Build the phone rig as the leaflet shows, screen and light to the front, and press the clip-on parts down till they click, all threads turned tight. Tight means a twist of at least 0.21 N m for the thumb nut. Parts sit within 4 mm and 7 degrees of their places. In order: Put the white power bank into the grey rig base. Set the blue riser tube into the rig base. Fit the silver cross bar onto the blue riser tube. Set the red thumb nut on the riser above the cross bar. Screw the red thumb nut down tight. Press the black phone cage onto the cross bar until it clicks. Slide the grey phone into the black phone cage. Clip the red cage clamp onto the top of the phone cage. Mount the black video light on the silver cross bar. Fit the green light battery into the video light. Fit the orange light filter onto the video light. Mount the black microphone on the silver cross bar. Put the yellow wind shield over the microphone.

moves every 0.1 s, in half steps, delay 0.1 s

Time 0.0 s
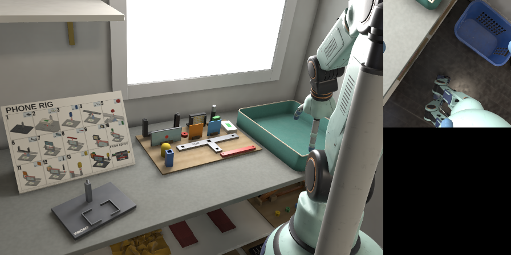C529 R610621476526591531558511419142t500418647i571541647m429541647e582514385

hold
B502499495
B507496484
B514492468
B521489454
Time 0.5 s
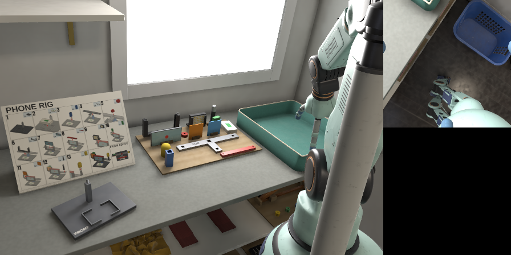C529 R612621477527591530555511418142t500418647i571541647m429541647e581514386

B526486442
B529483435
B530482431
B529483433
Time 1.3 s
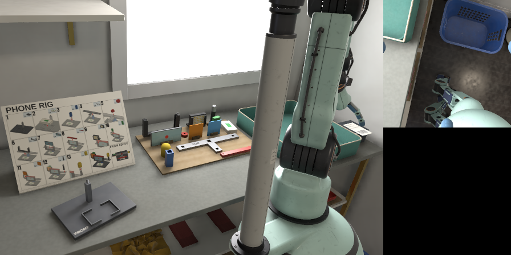C529 R633621490536591518521511403142t500418647i571541647m429541647e570514417

B505497488
hold
hold
hold
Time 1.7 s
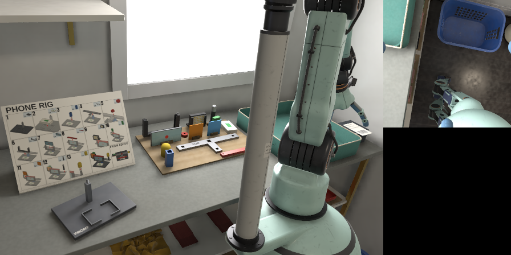C529 R634621489537591517519511402142t500418647i571541647m429541647e570514419

hold
R490504516494484501500t500504500i496498500m504498500
R481510530489466504500t500512500i490494500m510494500
R474514541486454505500i490494500m510494500
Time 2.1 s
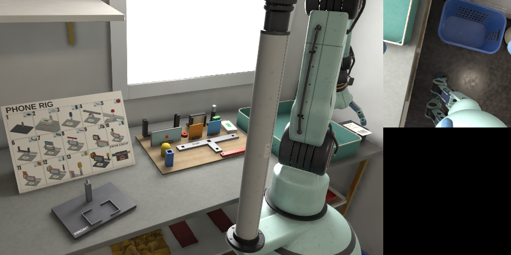C529 R633621492535592517527508404142t500420647i569540647m431540647e571514420

R468516550485444505500t500510499i491495499m509495499
R465516553485438503500t500507500i491495500m509495500
R465516553489438504500t500506500i490495500m510495500
R465516553491436504500t500505500i490494500m510494500
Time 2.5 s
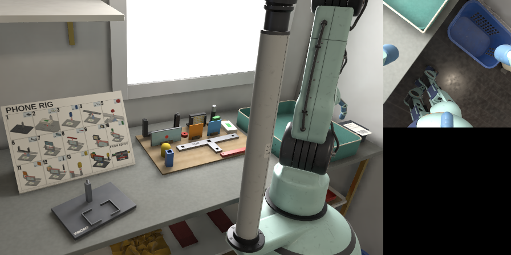C529 R625625504523595520569498428112t500434647i555532647m445532647e577513429

R465516551493436503500t500506500i491494500m509494500
R465516551496436499500t500507500i496498500m504498500
R468516550497436497500t500508500i496498500m504498500
R468516548497436497500i499500500m501500500
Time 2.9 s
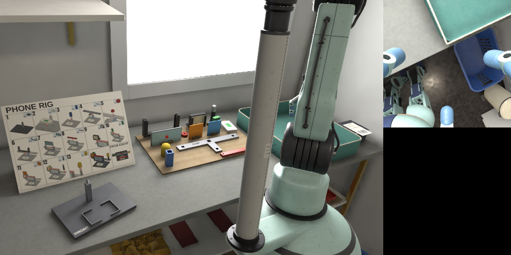C529 R617629516514596524595494468095t500442647i547527647m453527647e580514438

R466514550499434496500t500505500i487492499m513492499
R466514550500436492500t500501500i499499500m501499500
R468516550501436488500t500499500i499499500m501499500
R468516548499436487500t500502500i505503500m495503500
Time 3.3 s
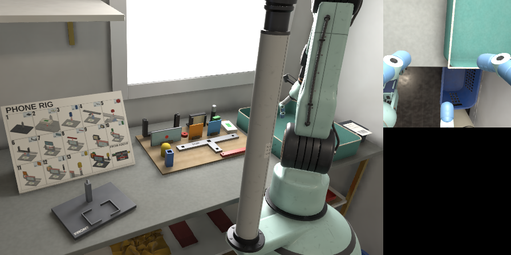C529 R610633527508596527598487516085t500446647i542524647m458524647e582516446

R466516550499436485500t500502500
R466516550499436485500
R466516550499436485500
R468514550501438486500
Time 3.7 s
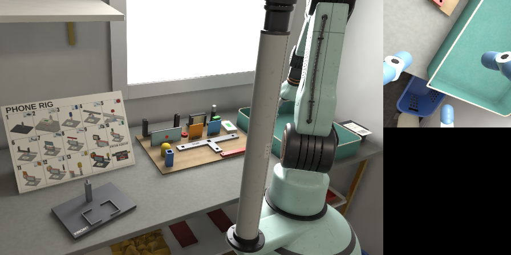C529 R603636538506596529576477561088t500448647i545526646m455526646e583519455

R468514550502436484500
R466516550500436484500
R466516550500438484500
R468516550502438484500
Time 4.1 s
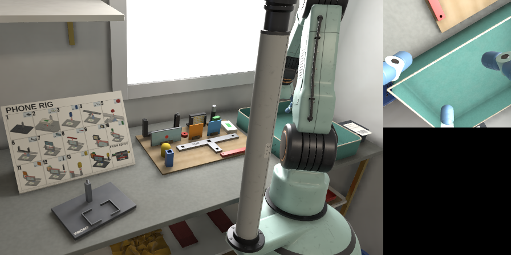C529 R595640549504595530536471589088t500448647i545526646m455526646e582522465

R468516550502436482500
R466514550502436482500
R466514550502436482500
R468516550502438482500
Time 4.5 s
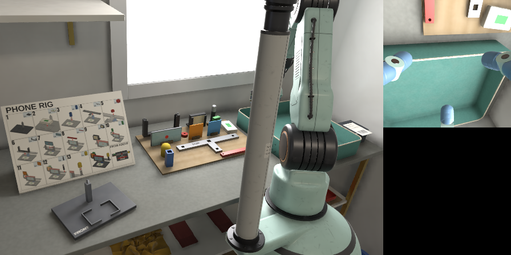C529 R588643560502595532486469594088t500448647i545526646m455526646e581527473

R468516550502438482500
R466516550502438482500
R466516550498438481500
R466514550496438481500
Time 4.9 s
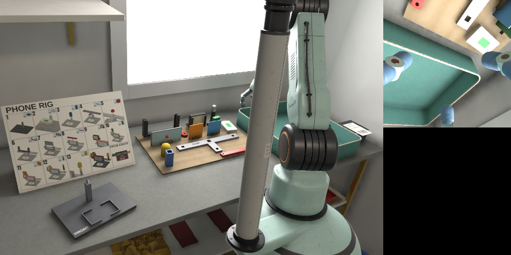C529 R581647571500595532440475576088t500448647i545526646m455526646e578533482

R468514550494438482500
R468514550492438484500
R468514550491438486500
R465516553491438488500
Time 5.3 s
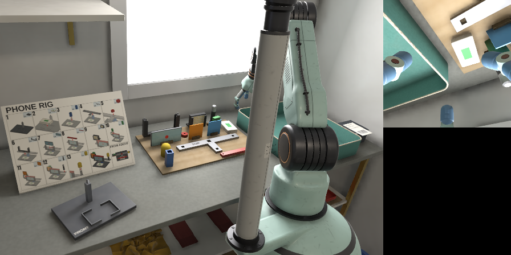C529 R575650581499597526412487546088t500448647i545526646m455526646e577540490

R464518555488438489500
R464518555486436491500
R465518553487438493500
R467518552488442497500
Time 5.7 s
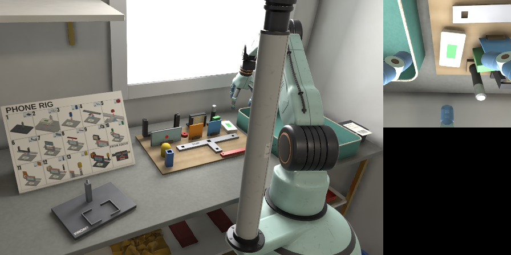C529 R566654594497599514400498494088t500448647i545526646m455526646e573559504

R471518547490450500500
R480520532492464500500
R487522520496476501500
R494514509
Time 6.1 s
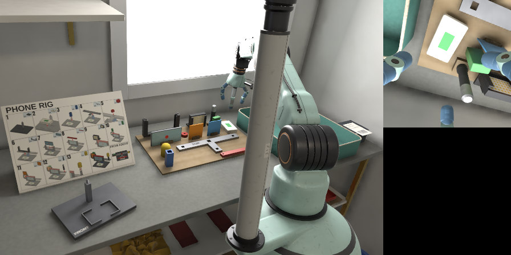C529 R561659601494600505406496466088t500448647i545526646m455526646e572578513

hold
R500498500500500500500
hold
hold
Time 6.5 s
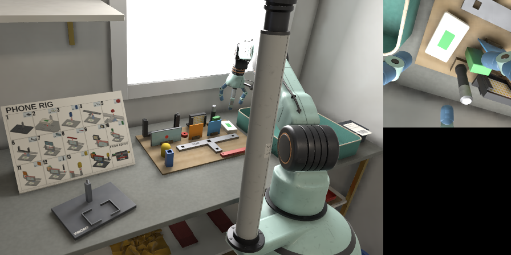C529 R561659602494600505407496464088t500448647i545526646m455526646e572579513

R497526497502500500500
R493552494
R493562494
R495562497500498498500
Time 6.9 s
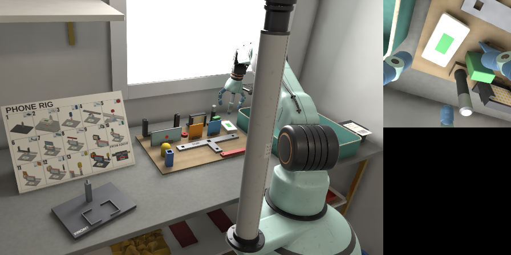C529 R560668601494600506407496464088t500448647i545526646m455526646e571581514

R498562500
R500564500502500500500
R500562502
R500562500
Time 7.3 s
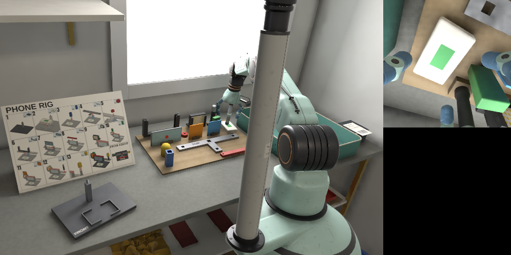C529 R560681600494600506407497464088t500448647i545526646m455526646e571586515

R500552500
R500538502
R500520502
hold
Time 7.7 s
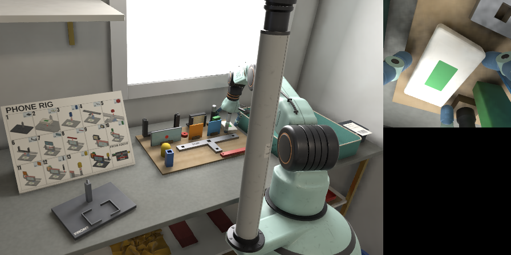C529 R559691601494600506407497464088t500448647i545526646m455526646e571594517

hold
hold
Rt500512500i490494500m510494500
hold
Rt500512500i490494500m510494500
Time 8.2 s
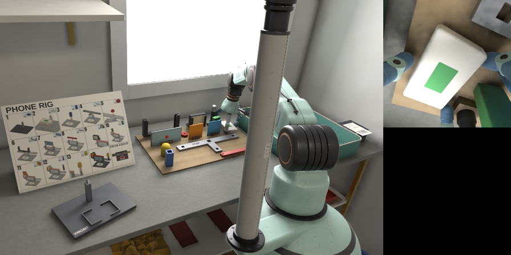C529 R559691601494600506407497464079t500453647i541524647m459524647e571594517

Rt500503500i498498500m502498500
Rt500509498i492494498m508494498
Rt500515496i485489496m515489496
Rt500518496i483487495m517487495
Rt500521495i484486495m516486495
